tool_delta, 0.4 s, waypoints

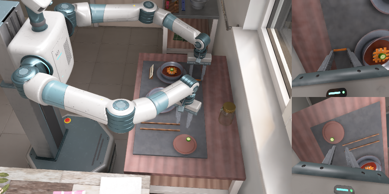R 165 1159 883, 0 100 0, -86 -1 52, 41. L 279 1232 1269, 0 100 0, -99 0 10, 54. Base. Camera 1255, -1 74 67, 100 1 0

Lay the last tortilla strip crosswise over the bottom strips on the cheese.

R529454526501500511496 L500500503500500499498 B499500500
